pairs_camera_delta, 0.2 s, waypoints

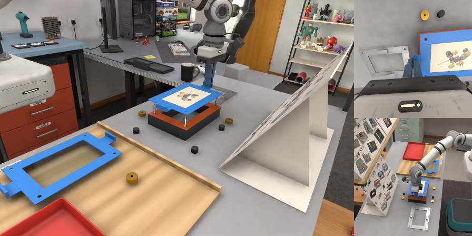R 107 -122 811, -6 88 48, -60 35 -72, 4. Base. Camera 369, 6 -88 -47

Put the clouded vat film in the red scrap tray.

position x=-5 y=+3 z=-11 rotation rx=-0.1 ry=+0.0 rz=+0.0 grip=-3 | base forward=+0 left=+0 turn_left=+0.0
